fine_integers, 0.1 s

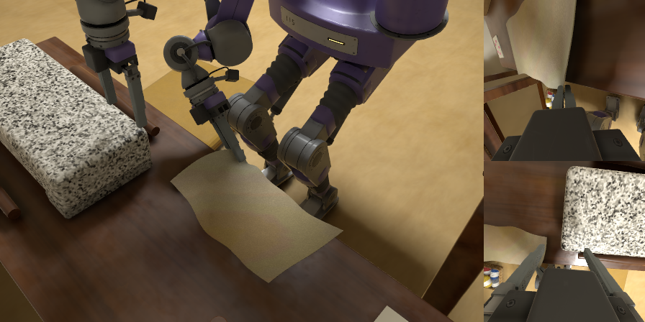R 533 -9 173, 0 0 -100, 0 -100 0, 80. L 360 98 8, 0 67 -74, 0 -74 -67, 2. Camera 823 565 657, -50 -49 -71, -70 71 0
53320,-916,17323,-31416,2,-5,8000,36050,9841,814,-24021,-23,57,196

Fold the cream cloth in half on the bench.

52982,-414,17021,-31075,206,-151,8000,36136,10434,2402,-24367,22,2,70
